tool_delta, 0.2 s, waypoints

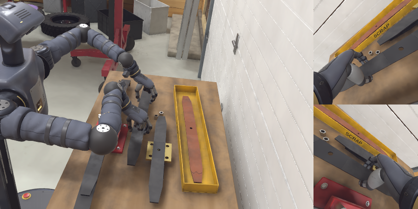R -9 827 1096, 2 100 3, 100 -2 -9, 44, tips 15 17 125, 23 76 126, 6 76 125, -10 42 56, -22 42 51. L 12 827 1347, 1 100 -4, -100 1 8, 44, tips 15 -17 124, 24 -76 125, 6 -76 125, -10 -43 56, -22 -42 51. Base. Camera 892, 5 53 85, 100 -8 0

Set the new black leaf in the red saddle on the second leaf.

R487492473500500495485t503534490i498482496m499482494r500500500l500500500 L515518473500499495485t503467490i498518496m500517494r500500500l500500500 B500500500
